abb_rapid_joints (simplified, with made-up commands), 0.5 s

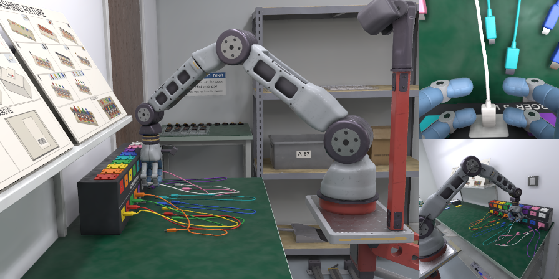R joints 22 46 84 0 50 -111, 885 -249 39, 1 0 -100, 2 100 0, 30, tips 19 -24 130, 18 22 130, -18 23 130, -18 -23 130. Torso joints 403. Base. Camera 657 1373 476, 2 -99 -17, -100 -1 -2
MoveAbsJ [22.5,46.0,83.5,-0.1,50.1,-111.0], v10, fine, tool0;
g_MoveTo 29.6;
Set_thumb [18.8,-23.7,130.5];
Set_index [18.4,21.9,130.3];
Set_middle [-18.4,22.5,130.0];
Set_ring [-18.4,-22.7,130.3];
Set_torso [403.3];
Set_base [0.0,0.0,0.0];

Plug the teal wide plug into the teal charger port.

MoveAbsJ [22.5,44.4,84.8,-0.1,50.4,-111.1], v30, fine, tool0;
g_MoveTo 31.2;
Set_thumb [18.8,-24.2,131.3];
Set_index [18.4,23.6,130.6];
Set_middle [-18.4,23.1,130.2];
Set_ring [-18.4,-24.4,130.8];
